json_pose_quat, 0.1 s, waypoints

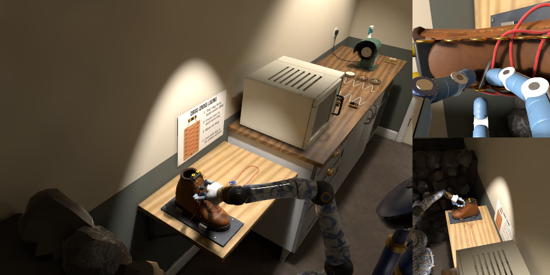R 671 61 977, 77 -33 -55, -31 56 -77, 25, tips 0 -16 147, 13 7 147, -26 15 147. Base. Camera 121 1125 2038, 38 -75 -54, -87 -48 5
{"arm": {"position": [0.671, 0.061, 0.977], "rotation": [0.336, -0.326, 0.818, -0.335], "gripper": 0.025, "thumb": [0.000, -0.016, 0.147], "index": [0.013, 0.007, 0.147], "middle": [-0.026, 0.015, 0.147]}, "base": [0.000, 0.000, 0.000]}

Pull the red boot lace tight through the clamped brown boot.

{"arm": {"position": [0.671, 0.062, 0.977], "thumb": [0.000, -0.017, 0.147], "index": [0.014, 0.007, 0.147]}}
